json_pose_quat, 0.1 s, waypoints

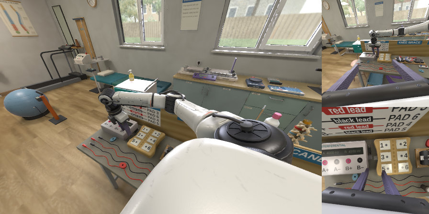R 539 -354 110, -2 -17 -99, -99 14 0, 48. L 404 69 321, 30 -89 -35, -94 -34 6, 128. Base. Head -58 34. Camera 118 -76 597, 44 -70 -56, -85 -53 0
{"right": {"position": [0.539, -0.354, 0.110], "rotation": [0.065, 0.654, -0.752, 0.056], "gripper": 0.048}, "left": {"position": [0.404, 0.069, 0.321], "rotation": [0.348, 0.682, -0.457, 0.453], "gripper": 0.128}, "base": [0.000, 0.000, 0.000], "head": [-1.013, 0.594]}

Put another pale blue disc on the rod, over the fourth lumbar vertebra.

{"right": {"position": [0.538, -0.354, 0.111], "rotation": [0.065, 0.655, -0.751, 0.057]}, "left": {"position": [0.403, 0.069, 0.322], "rotation": [0.348, 0.681, -0.457, 0.453]}, "base": [0.080, 0.003, 0.076], "head": [-0.996, 0.603]}
